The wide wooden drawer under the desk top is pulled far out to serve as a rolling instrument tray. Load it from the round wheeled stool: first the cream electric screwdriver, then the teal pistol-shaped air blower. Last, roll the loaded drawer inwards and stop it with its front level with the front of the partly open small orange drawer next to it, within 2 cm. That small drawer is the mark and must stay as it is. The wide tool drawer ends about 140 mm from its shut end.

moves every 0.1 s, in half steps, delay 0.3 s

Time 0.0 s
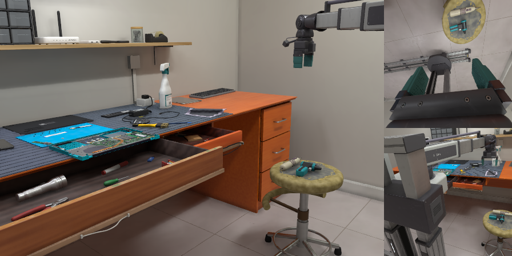C514 R625534655500600500566500575094e635485632

hold
R500502500
R500510500e500510500
R500520500e500520500
R500530500e500530500
R500540500e500538500
R500550500e500546500
R500558500e500548500
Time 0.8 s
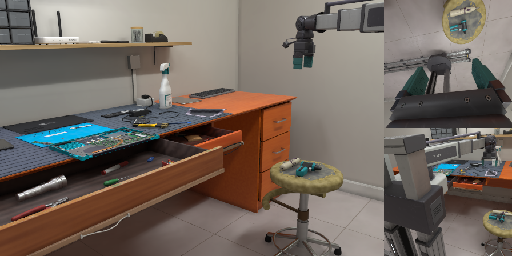C514 R625536655500600500566500575094e635487632

R500562500e500546500
R500560500e500548500
R500560500e500548500
R500560500e500546500
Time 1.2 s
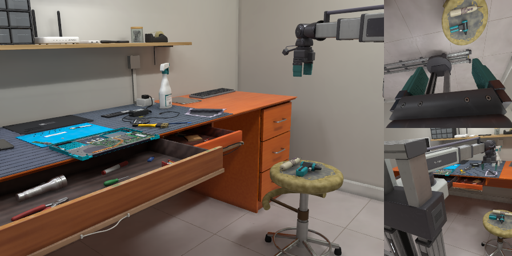C514 R625545655500600500566500575094e635496632

R500562500e500546500
R500562500e500546500
R500560500e500546500
R500560500e500546500
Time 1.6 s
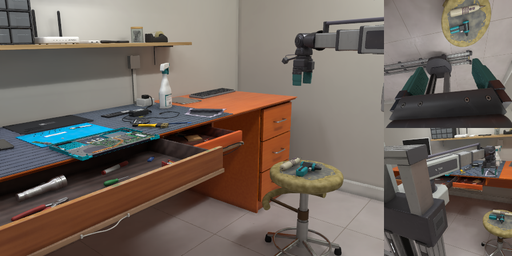C514 R625555655500600500566500575094e635506632

R500560500e500546500
R500560500e500546500
R500562500e500548500
R500560500e500546500
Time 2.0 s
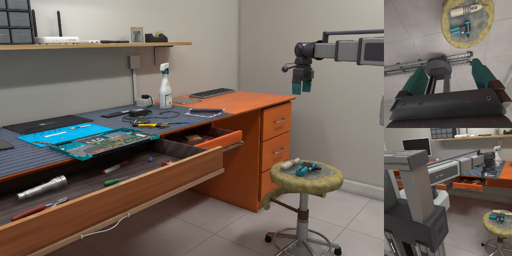C514 R625565655500600500566500575094e635516632

R500560500e500546500
R500560500e500546500
R500560500e500546500
R500560500e500546500
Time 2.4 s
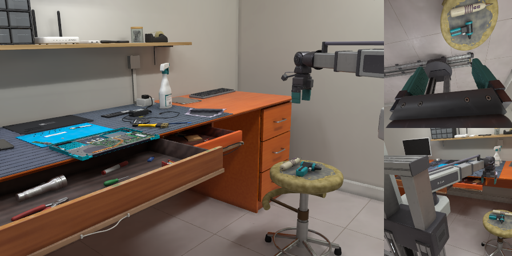C514 R625575655500600500566500575094e635526632

R500560500e500546500
R500558500e500546500
R500552500e500548500
R500540500e500540500
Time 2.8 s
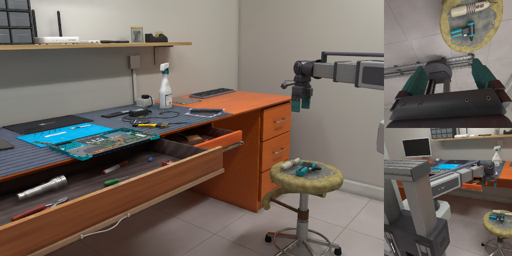C514 R625585655500600500566500575094e635536632

R500524500e500524500
R500508500
hold
hold
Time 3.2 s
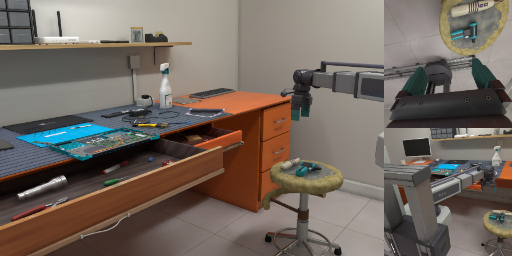C514 R625594655500600500566500575094e635546632

hold
R501502509500490500466
R501502519500478500500
R500500529500468500500
R501500533500462500500
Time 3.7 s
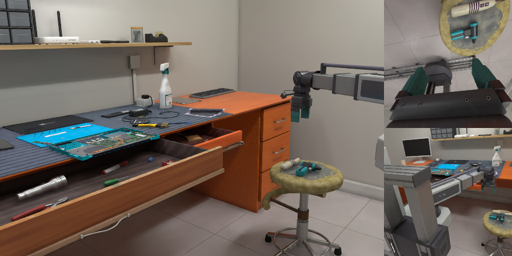C514 R625595656500600500566500575094e635547633

R502500535500460500500
R502500535500460500500
R501500533500460500500
R501500533500460500500
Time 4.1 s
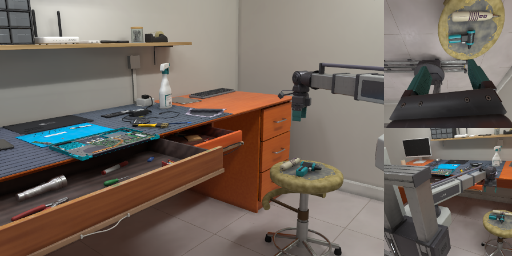C514 R626595661500600500550500587073e635547637

R502500535500460500500
R502500535500460500500
R502500535502460499500
R502500535502460499500
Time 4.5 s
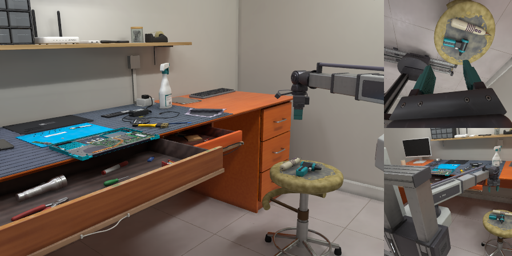C514 R626596668500600499523501597060e635547644

R502500535500460500500
R502500535500460500500
R501500533501460502500
R500500536501460502500
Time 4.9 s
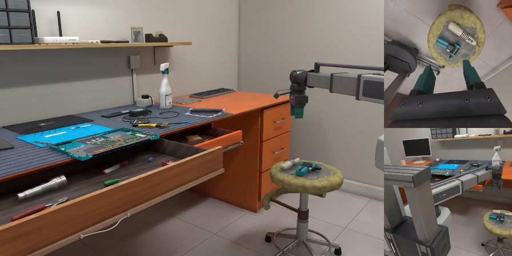C514 R627596675500600500494500600060e635547651

R502500535500460500500
R502500535500460500500
R502500535500460500500
R502500535500460500500
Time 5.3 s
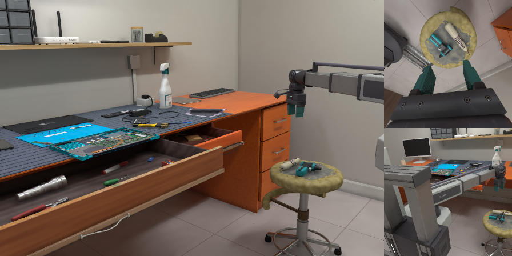C514 R627596682500600500466500594060e635547658

R502500530500464500500
R501500526502468499500
R499500520502476499500
R500500514500484500500
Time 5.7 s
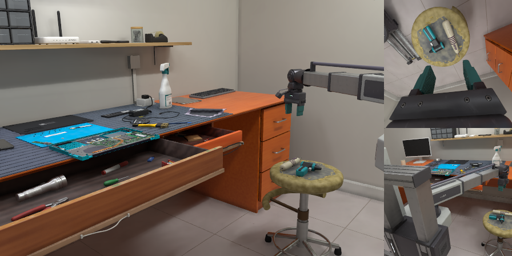C514 R628596689500600499440500580060e635547666

R500500507500492500500
hold
hold
hold
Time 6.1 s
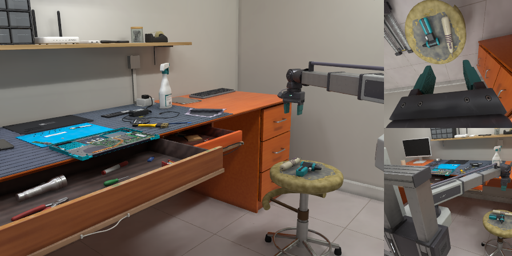C514 R628596694500600500426500568060e635547670

hold
R500504500
R500514500e503514501
R500526500e503526501
R500538500e503536501
